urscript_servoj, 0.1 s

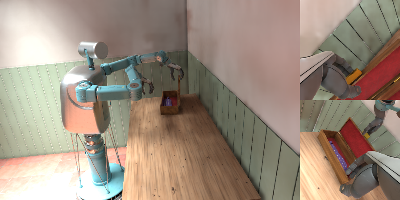R joints 95 3 -78 106 51 -97 78, 453 87 184, 0 0 -100, 95 30 0, 29, tips 16 24 124, 21 68 125, 4 68 126. L joints 106 32 -84 71 69 -65 35, 701 195 237, 8 -1 -100, -99 13 -8, 37, tips 16 -21 124, 21 -73 126, 4 -73 125. Torso joints 243. Base. Camera 497 -1515 796, -2 92 -39, 100 -2 -9
servoj([1.6619, 0.0583, -1.3624, 1.8554, 0.8886, -1.6949, 1.3625]) # right
rq_move(179) # right
set_thumb([0.016, 0.024, 0.124]) # right
set_index([0.021, 0.068, 0.125]) # right
set_middle([0.004, 0.068, 0.126]) # right
servoj([1.8553, 0.5575, -1.4601, 1.2357, 1.2020, -1.1404, 0.6093]) # left
rq_move(157) # left
set_thumb([0.016, -0.021, 0.124]) # left
set_index([0.021, -0.073, 0.126]) # left
set_middle([0.004, -0.073, 0.125]) # left
set_torso([0.243])
set_base([0.000, 0.000, 0.0000])

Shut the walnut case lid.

servoj([1.6654, 0.0571, -1.3597, 1.8559, 0.8912, -1.6983, 1.3626]) # right
set_thumb([0.016, 0.025, 0.124]) # right
servoj([1.8637, 0.6698, -1.5003, 1.4575, 1.1312, -1.1107, 0.7521]) # left
rq_move(197) # left
set_thumb([0.016, -0.033, 0.122]) # left
set_index([0.021, -0.063, 0.124]) # left
set_middle([0.004, -0.069, 0.124]) # left
set_torso([0.242])
